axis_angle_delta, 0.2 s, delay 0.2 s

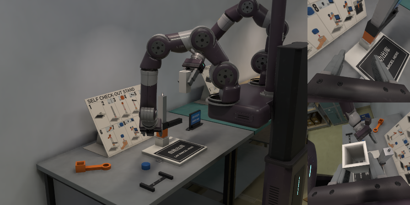R 330 61 347, -2 74 -67, 100 2 -1, 45. L 398 225 123, 43 -61 -66, -82 -58 0, 67. Base. Camera -547 1308 676, 63 -73 -27, -76 -65 -1

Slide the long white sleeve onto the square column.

right position: 5.7 2.5 0.2; gripper: 3.5
